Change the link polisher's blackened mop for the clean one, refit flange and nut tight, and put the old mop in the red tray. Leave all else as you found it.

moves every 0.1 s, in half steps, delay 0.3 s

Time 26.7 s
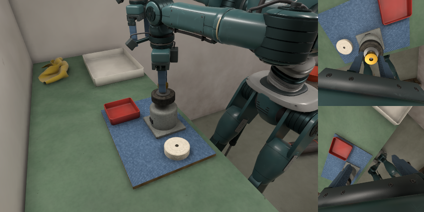C535 R481567456500600500534500594110e507525525 L501585398500600500519500598041e552530343

hold
L500500500500500500460
hold
hold
hold
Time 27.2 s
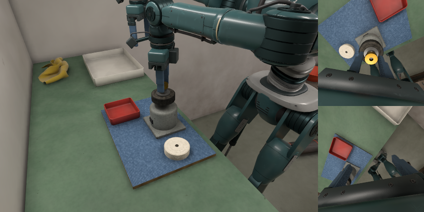C535 R481567456500600500534500594110e507525525 L501585398501600500529500596041e552531343

L500500500500492500500
L500500500500454500500
L500500500500412500500
L500498500500392500500
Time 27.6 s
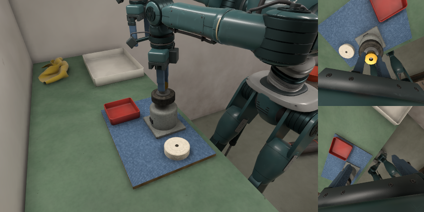C535 R481567456500600500534500594110e507525525 L501585398501600500529500596029e552531343

L500498500500388500500
L500498500498388499500
L500500500498388499500
L500500500498388499500
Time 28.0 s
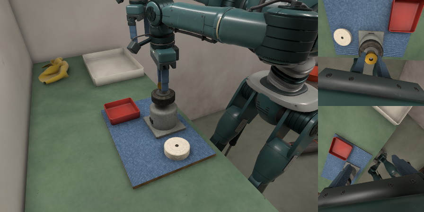C535 R481567456500600500534500594110e507525525 L501585398500600501466500594029e552530343

L500498500498388499500e501484503
L500498500499388497500
L500498500499390497500
L500498500499390497500
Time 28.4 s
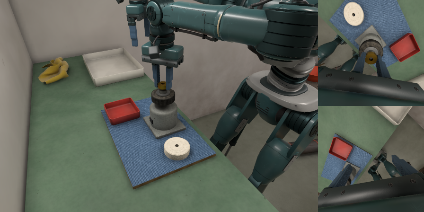C535 R481567456500600500534500594110e507525525 L501585398499600500407499537029e552528343

L500498500499388497500
L500498500499388497500
L500498500501388498500
L502498501501390498500e502480505
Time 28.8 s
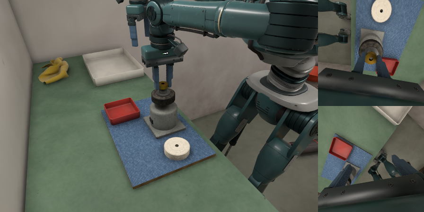C535 R481567456500600500534500594110e507524525 L500585398499600500410499456029e552526344

L502498501501388498500
L502498501501388498500
L502498501501388498500
L501498503501388498500
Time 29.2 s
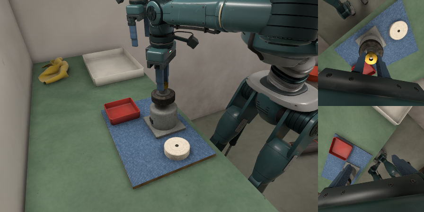C535 R481567456500600500534500594110e507524525 L500585398499600500472499404029e553523344

L501498503501388498500
L501498503501390498500
L501498503501388498500
L501496503503388499500
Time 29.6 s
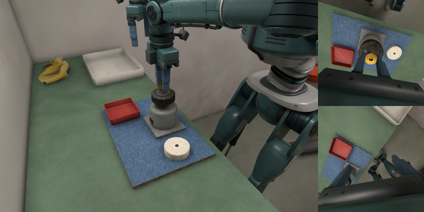C535 R481567456500600500534500594110e507524525 L500585397499600499553500415029e553519345

L501496503503388499500
L500494504501388498500
L500494504500396500500e504474512
L500494504500434500500
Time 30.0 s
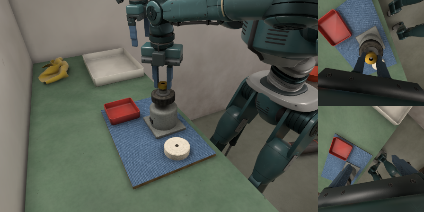C535 R481567456500600500534500594110e507524525 L501585397500600500600500492029e554515347

hold
hold
hold
L500494504500500500512
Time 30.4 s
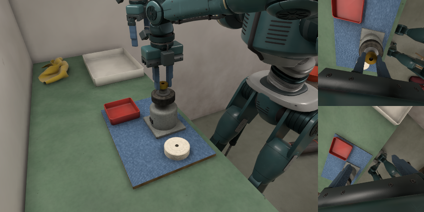C535 R481567456500600500534500594110e507524525 L501585397500600499591500542029e554512348

hold
hold
hold
L499502497501526498500
L501500498500570500500
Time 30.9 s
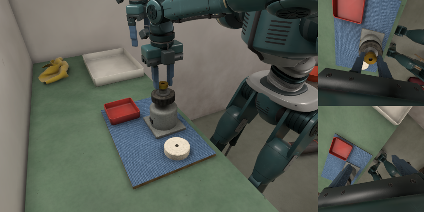C535 R481567456500600500534500594110e507524525 L501584398500600500591500542039e554512349

L501500498502600501500
L500500500502612501500
L498502499500612500500
L498502499499612502500
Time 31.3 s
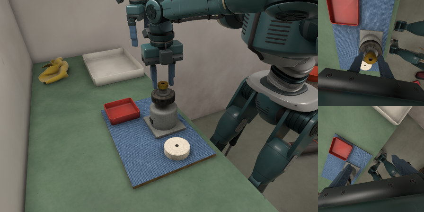C535 R481567456500600500534500594110e507524525 L501584398500600500598500519041e554513348

L500502500499612502500
L501500498500610500500
L500500500500610500500
L498500499500612500500
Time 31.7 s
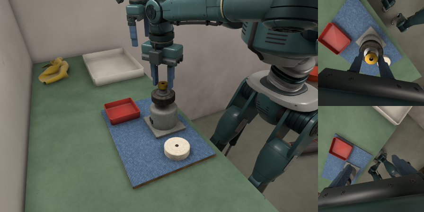C535 R481567456500600500534500594110e507524525 L500584398500600500580500440041e553518346

L500502500500612500500
L500502500502612501500
L502502501502614501500e502506494
L500500500500610500500
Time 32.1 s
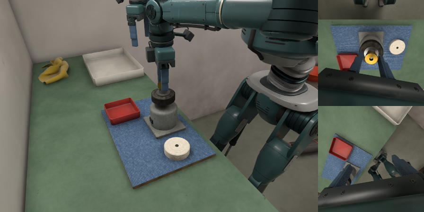C535 R481567456500600500534500594110e507524525 L501584398500600500509500400041e553522345

L500500500499612502500
L500502500502612501500
L501502498500612500500
L500500500500610500500
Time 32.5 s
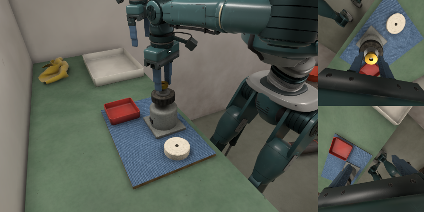C535 R481567456500600500534500594110e507524525 L501584398500600500433500426041e553524344

L500500500500610500500
L500500500500612500500
L500500500502612501500
L500500500502612501500
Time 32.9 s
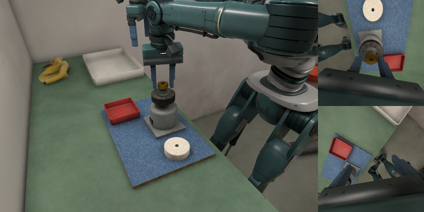C535 R481567456500600500534500594110e507524525 L501585398500600500401500511041e552527344

L500500500500612500500
L500500500500612500500
L500500500500612500500
L500500500500610500500e499498502
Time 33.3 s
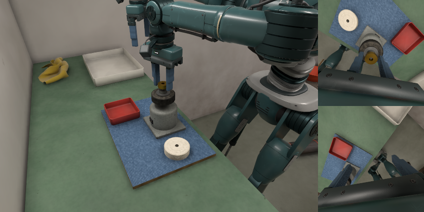C535 R481567456500600500534500594110e507524525 L501584398500600501442500581041e552530343

L500500500500586500500
L500500500500544500500
hold
hold
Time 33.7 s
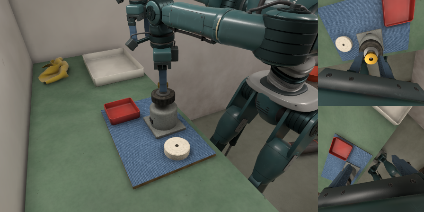C535 R481567456500600500534500594110e507524525 L501585398500600500511500599041e552530343

L500500500500498500460
hold
hold
hold
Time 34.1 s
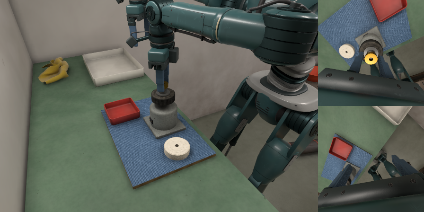C535 R481567456500600500534500594110e507524525 L501585398501600500530500595041e552530343

L500500500500492500500
L500500500500454500500
L500498500500412500500
L500498500500392500500
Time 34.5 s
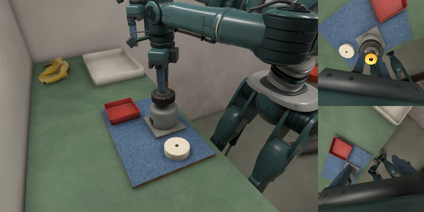C535 R481567456500600500534500594110e507524525 L501585398501600500529500596029e552530343

L500498500500390500500
L500498500500388500500
L500498500498388499500
L500498500498388499500
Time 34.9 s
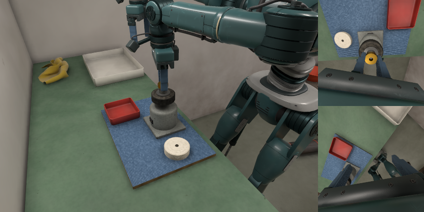C535 R481567456500600500534500594110e507524525 L501585398500600500465500594029e552529343

L500498500498388499500
L501498498498390499500
L501498498499388497500e500484504
L501498498499388497500
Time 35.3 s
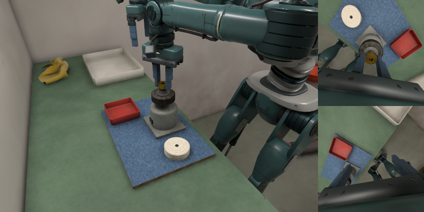C535 R481567456500600500534500594110e507524525 L501585398500600500411500546029e552528343

L501498498499388497500
L500498500499386497500
L502498501499388497500
L502498501501390498500
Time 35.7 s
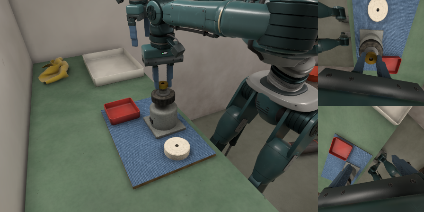C535 R481567456500600500534500594110e507524525 L500585398499600500406499466029e553526343

L502498501501390498500
L502498501501388498500
L502498501501388498500e502480507
L502498501501388498500
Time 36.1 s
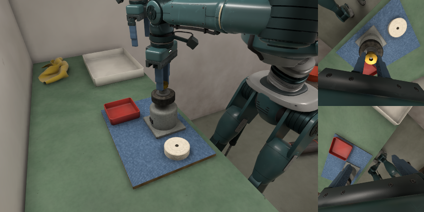C535 R481567456500600500534500594110e507524525 L500584398499600500463500407029e553523344

L501500503500388500500
L501498503500388500500
L501498503501390498500
L501496503501388498500
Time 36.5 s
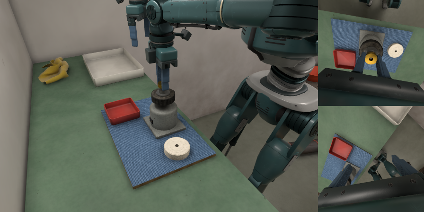C535 R481567456500600500534500594110e507525525 L500584397500600500544500410029e553520345

L501496503500388500500
L501496503500388500500
L501498503500396500500
L501498503501436498500
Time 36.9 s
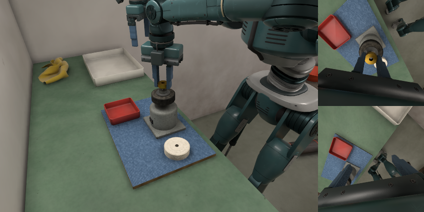C535 R481567456500600500534500594110e507525525 L501584397500600500596500472029e554516347

hold
L499498502502498501500
hold
hold
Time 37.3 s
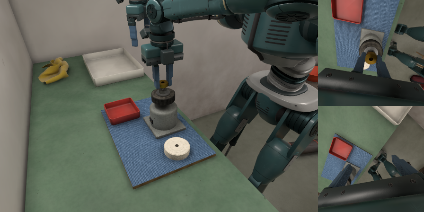C535 R481567456500600500534500594110e507525525 L501584397500600499591500540029e554513348

R500500500500500500460 L499482502500500500500
R501500498500500500460 L501464498
R506502483500500500460 L503454474
R514506463500500500460 L507456441500500500500
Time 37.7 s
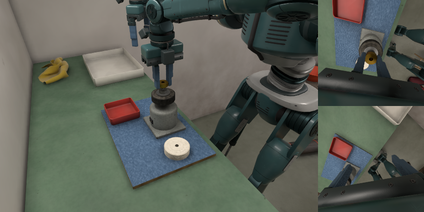C535 R481567456500600500534500594110e507525525 L501584397500600500591500542029e554513348

R522510436 L511472412500492500500
R526514418 L512488398500482500500e545490442
R530516409 L513498390500476500500
R533516406 L513500390500472500500
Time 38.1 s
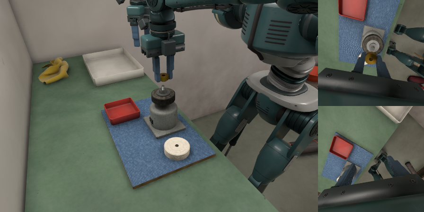C535 R482567452500600500534500594082e506524522 L501575392500600500591500542029e558509344

R534516404e478488415 L513500392498470499500
R533514401 L515498392498470499500
R532514403 L515498392500470500500
R534516404 L513500390500468500500
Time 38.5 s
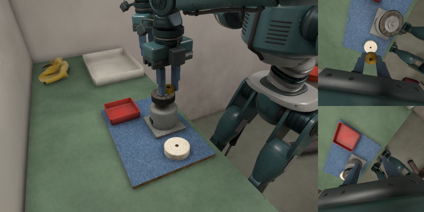C535 R489571433500600500534499594060e500523507 L504574369500600501582500557029e568508331

R531516411 L513500392500470500500
R527514421 L515500392498470499500
R523510438 L514500399498472499500
R515508459 L513500409500474500500
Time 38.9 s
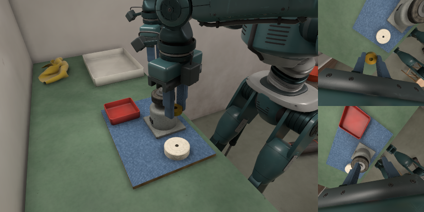C535 R497574410500600500534500594060e497521482 L507574342500600501565500576029e580511320

R507504481 L509500431500480500500e514502490
R502500494 L505500453500486500500
L502498477
hold
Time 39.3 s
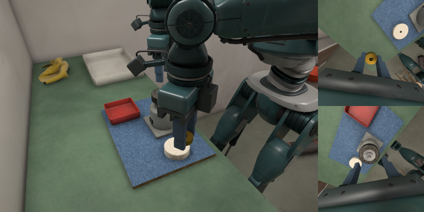C535 R501576398500600500534500594060e497522472 L510574321500600500548500588029e585513316

hold
hold
hold
hold
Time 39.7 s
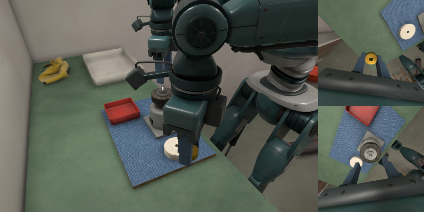C535 R501576398500600500534500594060e497522472 L511574317500600500545500589029e586513316

L499498502
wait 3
R498516499500502500486
R496534500
R496544500
R496548500
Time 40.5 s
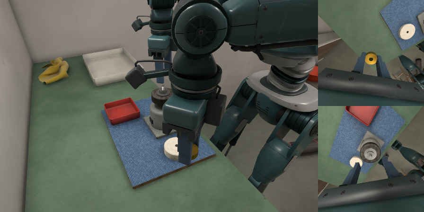C535 R501576398500600500534500594060e497522473 L511574317500600500545500589029e585513316

R496540499
R497530501
hold
R500504500
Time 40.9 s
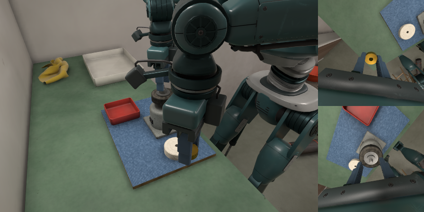C535 R500585398500600500534500594046e496526472 L511574317500600500545500589029e585513316

hold
hold
R500500500500500500460
R500500500500500500460
R500500500500500500460
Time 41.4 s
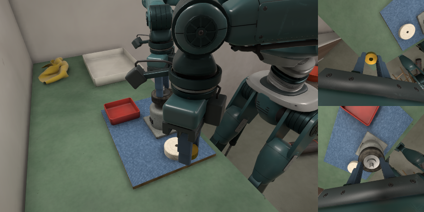C535 R500589398500600500534500594046e496528472 L511574317500600500545500589029e585513316

R500500500500500500466
hold
hold
R501498498
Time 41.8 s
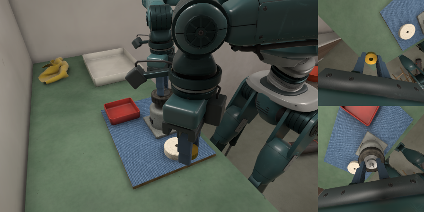C535 R500589398500600500534500594026e496528472 L511574317500600500545500589029e585513316

R501484498
R500466500e504476501
R499442504
R496430516
